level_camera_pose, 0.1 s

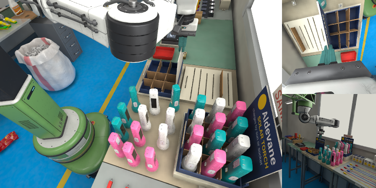R 138 419 583, 0 100 0, -95 1 31, 2. Base. Camera 630, -8 78 62, 99 11 0
R534605396500600500405501531002 B500500500

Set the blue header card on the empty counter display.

R534605396500600500405501531016
